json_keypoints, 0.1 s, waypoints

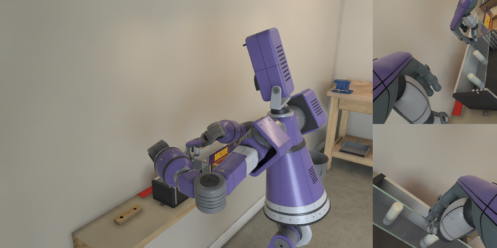R 427 53 193, 16 -1 -99, 99 2 15, 0, tips 15 42 123, 24 53 125, 6 53 125, -10 43 55. L 388 313 273, 36 -11 -93, -56 77 -31, 36, tips 16 -22 124, 23 -72 125, 6 -73 126, -10 -40 66. Base. Camera -498 1185 941, 60 -71 -36, -77 -64 -3
{"right": {"points": [408.8, 54.1, 311.5, 417.5, 52.9, 191.4, 437.3, 53.4, 194.5], "thumb": [15.5, 42.5, 123.1], "index": [23.6, 53.3, 124.9], "middle": [5.9, 53.2, 124.7], "ring": [-10.0, 42.7, 55.2]}, "left": {"points": [344.9, 326.8, 384.7, 372.2, 334.5, 264.8, 403.5, 291.7, 282.1], "thumb": [15.6, -21.5, 124.3], "index": [23.4, -72.1, 125.3], "middle": [6.2, -72.6, 125.6], "ring": [-9.8, -40.3, 65.9]}, "base": [0.0, 0.0, 0.000]}

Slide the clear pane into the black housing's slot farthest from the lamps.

{"right": {"points": [409.0, 55.7, 310.7, 417.5, 54.5, 190.5, 437.8, 55.0, 193.7], "thumb": [24.4, 89.9, 86.5], "index": [17.0, 26.0, 108.8], "middle": [3.9, 26.2, 105.7], "ring": [-9.9, 41.9, 55.8]}, "left": {"points": [345.4, 327.2, 384.4, 372.6, 334.9, 264.5, 404.0, 292.1, 281.9], "thumb": [15.5, -21.6, 124.3], "index": [23.4, -72.0, 125.3], "ring": [-9.8, -40.3, 65.2]}, "base": [-0.3, -0.5, 0.001]}
